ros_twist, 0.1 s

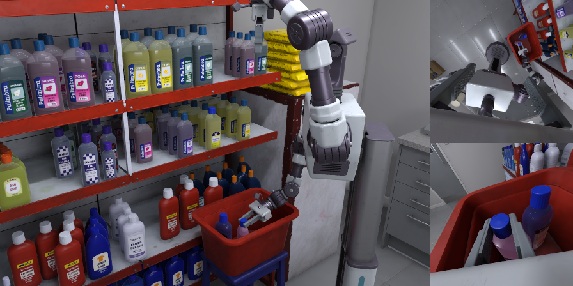R 366 -226 838, 73 61 -31, 64 -77 0, 32. L 310 -8 1690, 0 0 -100, 0 -100 0, 104. Camera 255 1395 1915, 13 -92 -38, -99 -14 0

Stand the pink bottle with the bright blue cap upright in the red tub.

right_twist: {linear: {x: -0.001, y: 0.000, z: -0.046}, angular: {x: 0.00, y: 0.00, z: 0.00}}
right_gripper: {position: 0.000}
left_twist: {linear: {x: 0.000, y: 0.000, z: 0.000}, angular: {x: 0.00, y: 0.00, z: 0.00}}
left_gripper: {position: 0.104}
